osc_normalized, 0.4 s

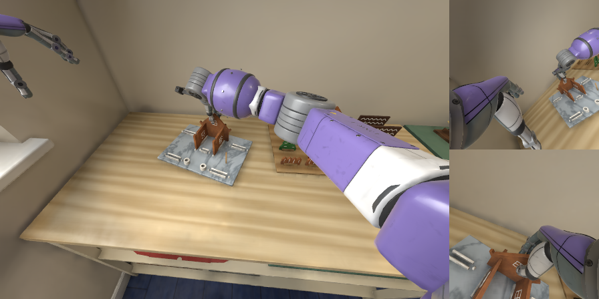R 694 -239 117, 3 -1 -100, 66 -75 3, 18, tips 15 30 124, 23 64 126, 6 63 125, -10 40 63. L 650 151 374, 17 -20 -97, -63 74 -26, 96, tips 15 12 123, 21 -106 124, 4 -106 125, -13 -107 122. Base. Camera 161 -34 512, 64 -30 -71, -43 -91 0

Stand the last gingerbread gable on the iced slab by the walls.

[0.000, 0.001, 0.239, 0.000, 0.000, 0.000, 0.61, 0.000, 0.000, 0.000, 0.000, 0.000, 0.000, 0.000, 0.000, 0.000, 0.000, -0.002, 0.006, 0.000, 0.000, 0.000, 0.000, 0.000, 0.000, -1.00, 0.000, 0.000, 0.000, 0.000, 0.000, 0.000, 0.000, 0.000, 0.000, 0.000, 0.000, 0.000, 0.000, 0.000, 0.000]
